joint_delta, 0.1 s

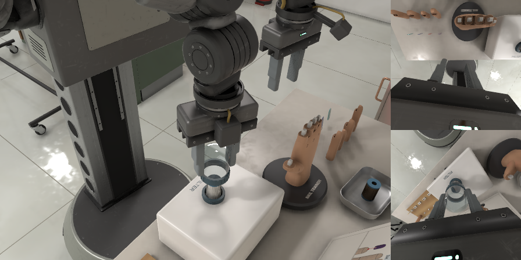R joints 123 10 -120 105 -59 26 -157, 494 -92 937, 0 0 -100, 33 94 0, 46. L joints 123 21 -107 119 -71 24 2, 444 142 970, 0 0 -100, -9 -100 0, 44. Torso joints 631. Camera 782 -390 1375, -56 50 -66, 67 74 -1

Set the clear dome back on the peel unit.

R488500496503504485502490 L500500500499500500499500
